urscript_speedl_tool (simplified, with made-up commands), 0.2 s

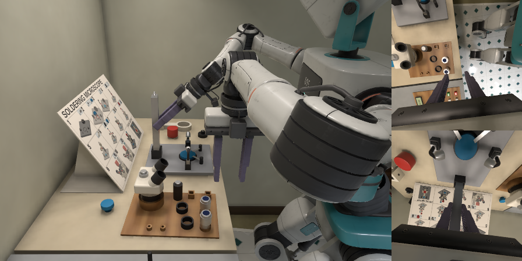R -121 383 844, -71 70 -2, 2 0 -100, 28. L 92 369 525, 0 100 0, 100 0 3, 50. Base. Camera 535, 1 43 90, 100 -3 0

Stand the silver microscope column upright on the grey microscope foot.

right: speedl(in_tool([0.018, 0.001, 0.020, 0.00, 0.00, 0.00]), a=5)
right: rq_move(255)
left: speedl(in_tool([0.000, 0.000, 0.000, 0.00, 0.00, 0.00]), a=5)
left: rq_move(156)
set_base([0.000, 0.000, 0.00])
